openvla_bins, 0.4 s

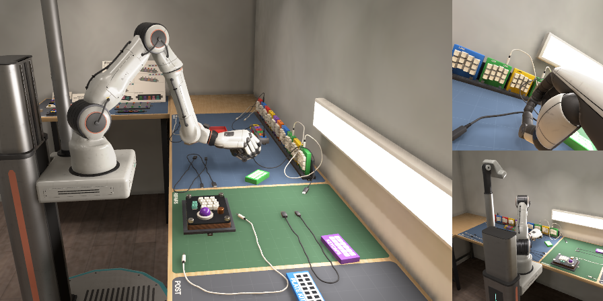R 122 31 1715, 59 70 41, 80 -46 -37, 0, tips 25 57 155, 27 73 157, 10 64 89, -15 61 80, -31 59 72. Base. Camera 659, 1 -94 -35

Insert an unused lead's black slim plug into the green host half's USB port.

129 129 127 128 128 128 0 128 128 128 128 128 128 128 128 128 128 128 128 128 128 128 128 128 128
